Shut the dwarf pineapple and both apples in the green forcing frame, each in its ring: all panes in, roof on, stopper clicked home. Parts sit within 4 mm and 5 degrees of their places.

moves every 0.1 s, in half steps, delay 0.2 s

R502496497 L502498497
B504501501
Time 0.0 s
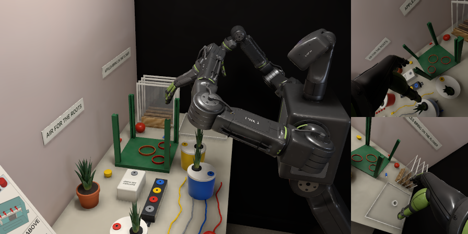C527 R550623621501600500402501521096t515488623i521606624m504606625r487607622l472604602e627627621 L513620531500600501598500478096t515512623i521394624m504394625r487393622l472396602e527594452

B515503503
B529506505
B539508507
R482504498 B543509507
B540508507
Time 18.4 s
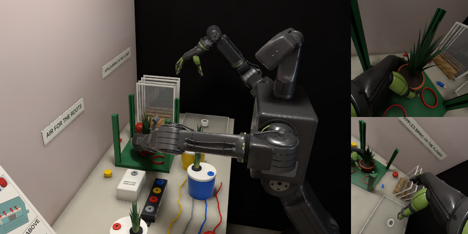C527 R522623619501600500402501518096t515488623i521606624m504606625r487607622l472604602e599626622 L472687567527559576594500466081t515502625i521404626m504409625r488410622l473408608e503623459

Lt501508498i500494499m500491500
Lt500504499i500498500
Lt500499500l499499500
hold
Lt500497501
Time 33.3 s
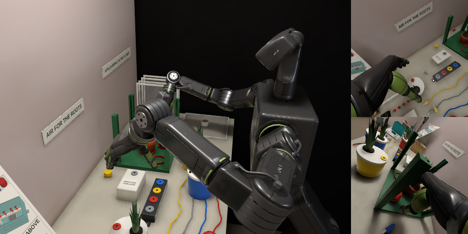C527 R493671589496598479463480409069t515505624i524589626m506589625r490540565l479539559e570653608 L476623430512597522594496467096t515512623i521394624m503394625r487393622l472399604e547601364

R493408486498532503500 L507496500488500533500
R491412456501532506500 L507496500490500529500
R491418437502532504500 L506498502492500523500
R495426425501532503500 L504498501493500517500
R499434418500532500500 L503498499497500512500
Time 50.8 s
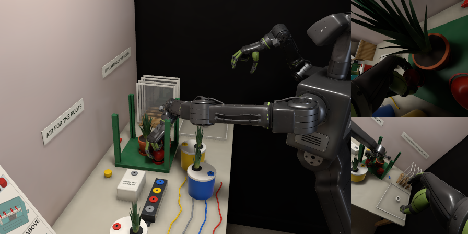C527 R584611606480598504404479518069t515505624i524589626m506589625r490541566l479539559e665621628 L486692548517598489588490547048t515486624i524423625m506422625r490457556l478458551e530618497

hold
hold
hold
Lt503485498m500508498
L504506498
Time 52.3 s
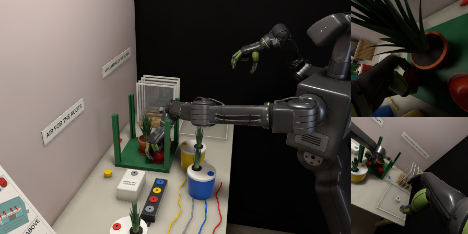C527 R584611605480598504404479518069t515505624i524589626m506589625r490541566l479539559e665621628 L486694548517598489588490547048t516486624i524423625m506423625r490457556l478458551e531619498

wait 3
L502502497t501488499i499505500m500505499
L502498497t500496500i500502500m500502500
Lt500501500i500499500m500499500
Lt500503500i500497500m500497500
Lt500505500i500495500m500495500
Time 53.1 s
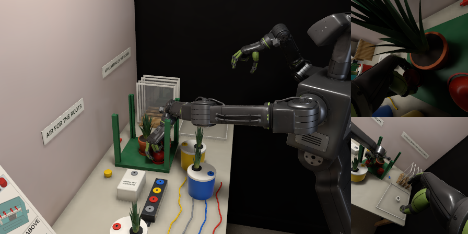C527 R584611606480598504404479518069t515505624i524589626m506589625r490541566l479539559e665621628 L486694549517598489588490547049t515486624i523423625m506422625r490457556l478458551e531619498

Lt500510500i500488500m500489500r500500503l501502503
Lt500507500i500491500m500491500r500501504l501503504
Lt500503500r500502507l500501504
Lt500502500i500497500m500497500r500501504l500501502
Lt500501500i500498500r500499503l500500502
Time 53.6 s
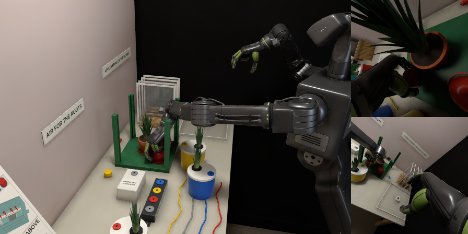C527 R584611606480598504404479518069t515505624i524589626m506589625r490541566l479539559e665621628 L486694548517598489588490547068t515495624i524412625m506412625r490458558l478460553e531619498

Lr500500502
Lr500500502l501500502
hold
Lr500500502l500500502
Ll500500502
Lr500501501
Lr500501501
L503494499
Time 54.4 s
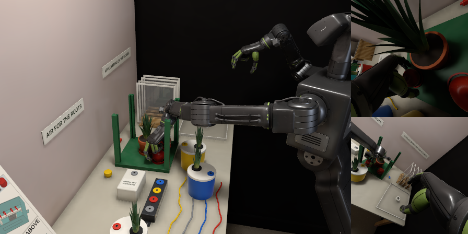C527 R584611606480598504404479518069t515505624i524589626m506589625r490541566l479539559e665621628 L486694548517598489588490547073t515497624i524409625m506409625r490459566l478460559e531619498

L503476499
L502454497
L495436489499502497500
L487424484501506496500
L474416471503514492500
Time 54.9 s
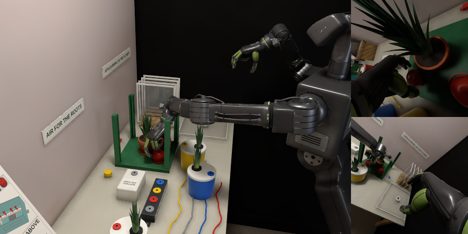C527 R584611606480598504404479518069t515505624i524589626m506589625r490541566l479539559e665621628 L486688548517598489588490547073t515497624i524409625m506409625r490460566l478460559e530616497

L464412457505522489500
L459410449508524488500
L463410444509526489500
L476412439511526495500
L494414436512528501500
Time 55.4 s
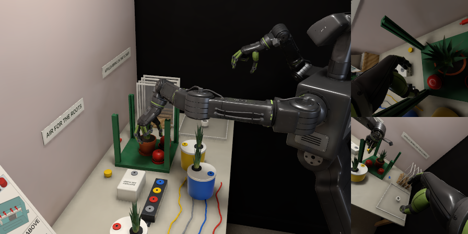C527 R584611605480598504404479518069t515505624i524589626m506589625r490541566l479539559e665621628 L478665539523597490593481531073t515497624i524409625m506409625r490460566l478460559e525604484

L525420437511528505500
L553426442509530508500
L576432454508532510500
L588436469506532509500
L593440483504534508500
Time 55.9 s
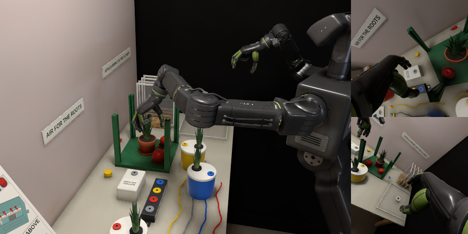C527 R584611605480598504404479518069t515505624i524589626m506589625r490541566l479539559e665621628 L482643522517598494599483502073t515497624i524409625m506409625r490460566l478460559e525595456

L593444490503534509500
L589450492505530511500
L582456489508526510500
L564466490509520508500
L544478491508512506500
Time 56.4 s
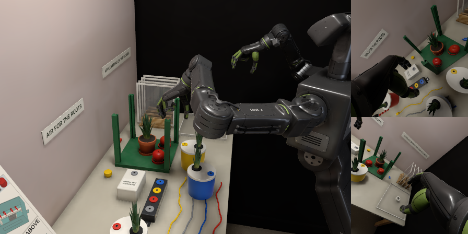C527 R584611605480598504404480518069t515505624i524589626m506589625r490541566l479539559e665621628 L506628518504600496596495472073t515497624i524409625m506409625r490460566l478460559e530593438

R503498499 L524488497
L507496500500502500500
hold
hold
hold
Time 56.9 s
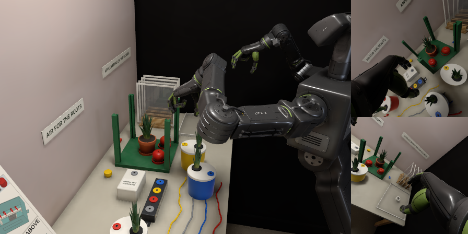C527 R584611605480598504404479518069t515505624i524589626m506589625r490541566l479539559e665621628 L513624517500600500593500464073t515497624i524409625m506409625r490460566l478460559e533593432

hold
L506496499
hold
hold
L502498501
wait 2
